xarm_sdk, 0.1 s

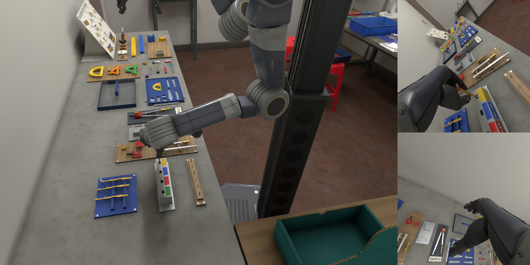R 427 -43 469, 0 0 -100, 100 0 0, 96, tips 15 -12 123, 21 106 124, 4 106 125, -13 107 122, -28 104 102. L 361 197 97, 15 -11 -98, -30 94 -15, 3, tips 15 -34 124, 16 -60 126, 6 -43 72, -10 -41 64, -21 -40 58. Base. Camera 187 850 700, 5 -78 -62, -100 -7 0
right.set_servo_cartesian([426.7, -42.8, 468.6, -179.9, 0.1, 90.0])
right.set_gripper_position(850)
right.move_thumb(14.9, -12.0, 123.1)
right.move_index(21.1, 105.6, 124.2)
right.move_middle(3.9, 106.3, 125.3)
right.move_ring(-12.6, 106.7, 121.6)
right.move_little(-28.2, 104.3, 102.2)
left.set_servo_cartesian([361.3, 197.2, 97.4, -171.2, 6.2, -161.5])
left.set_gripper_position(28)
left.move_thumb(15.0, -33.6, 124.2)
left.move_index(15.5, -59.9, 125.5)
left.move_middle(6.4, -43.4, 72.2)
left.move_ring(-9.8, -41.0, 63.8)
left.move_little(-21.3, -39.9, 57.8)
base.move(0.0, 0.0, 0.0)

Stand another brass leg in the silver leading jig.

right.set_servo_cartesian([426.8, -42.8, 468.6, -179.9, 0.1, 90.0])
left.set_servo_cartesian([361.4, 197.2, 97.5, -171.2, 6.2, -161.5])
left.set_gripper_position(36)
left.move_thumb(15.2, -33.0, 124.2)
left.move_index(15.0, -60.6, 125.6)
left.move_middle(6.3, -43.4, 74.2)
left.move_ring(-9.9, -41.0, 65.8)
left.move_little(-21.3, -38.9, 58.8)
base.move(0.1, 0.0, 0.0)
